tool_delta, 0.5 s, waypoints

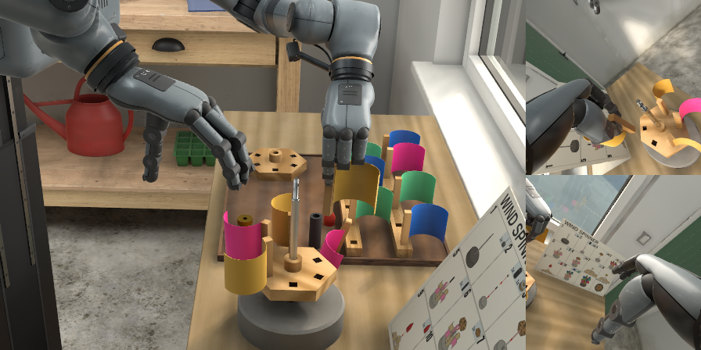R -70 433 832, 21 98 -7, 93 -22 -29, 96, tips 17 -13 122, 29 106 123, 6 107 125, -18 107 121. L 114 546 1043, -1 100 -5, 7 5 100, 0, tips 16 -34 123, 24 -55 125, 6 -45 63, -14 -43 56. Base. Camera 812, 1 47 88, 100 -2 0

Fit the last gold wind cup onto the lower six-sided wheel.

R500500500t500500500i500500500m500500500r500500500 L509475579500499505501t505482494i498518491r500500500 B500500500
